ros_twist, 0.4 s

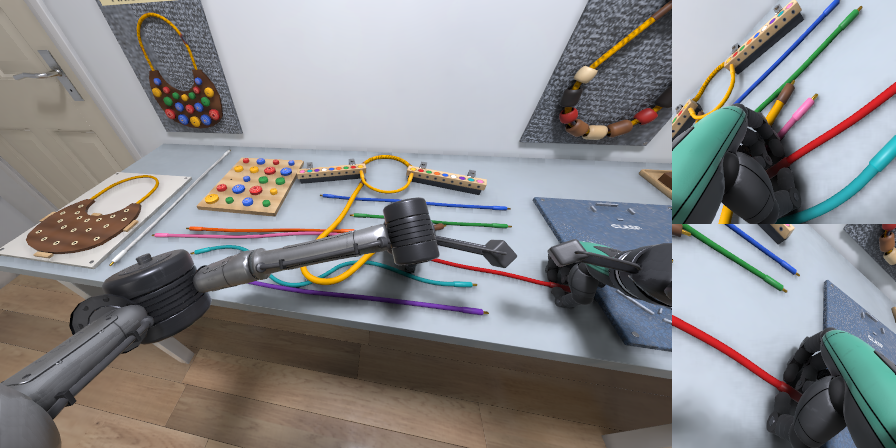R 495 -295 -6, 1 0 -100, 98 -18 1, 4, tips 18 33 105, 19 61 106, 6 43 74, -10 40 66, -21 39 59. L 533 -62 -5, 9 -2 -100, -98 19 -9, 5, tips 18 -33 105, 18 -63 107, 7 -44 74, -10 -40 66, -21 -39 59. Base. Head 10 27. Camera 214 17 381, 71 16 -69, 17 -98 -5

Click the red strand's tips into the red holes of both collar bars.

right_twist: {linear: {x: -0.002, y: 0.000, z: -0.002}, angular: {x: 0.00, y: 0.00, z: 0.00}}
right_gripper: {position: 0.000}
right_thumb: {thumb_x: 0.001, thumb_y: 0.018, thumb_z: 0.002}
right_index: {index_x: 0.001, index_y: -0.019, index_z: 0.000}
right_middle: {middle_x: 0.000, middle_y: 0.000, middle_z: 0.000}
right_ring: {ring_x: 0.000, ring_y: 0.000, ring_z: 0.000}
right_little: {little_x: 0.000, little_y: 0.000, little_z: 0.000}
left_twist: {linear: {x: 0.000, y: 0.000, z: 0.000}, angular: {x: 0.00, y: 0.00, z: 0.00}}
left_gripper: {position: 0.000}
left_thumb: {thumb_x: 0.000, thumb_y: -0.015, thumb_z: 0.001}
left_index: {index_x: 0.004, index_y: 0.018, index_z: -0.002}
left_middle: {middle_x: 0.000, middle_y: 0.000, middle_z: 0.000}
left_ring: {ring_x: 0.000, ring_y: 0.000, ring_z: 0.000}
left_little: {little_x: 0.000, little_y: 0.000, little_z: 0.000}
cmd_vel: {linear: {x: 0.000, y: 0.000}, angular: {z: 0.000}}
head: {pan: 0.00, tilt: 0.00}
